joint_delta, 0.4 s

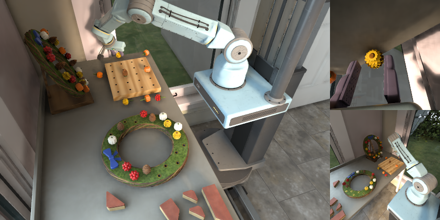R joints 16 63 -38 78 -2 52 67, 507 -436 33, -25 -35 -90, 82 -57 -1, 38. Torso joints 511. Base. Camera 644 758 724, -25 -68 -69, -94 34 0

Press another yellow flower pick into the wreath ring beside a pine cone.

R510513506502510477501500 B500500500
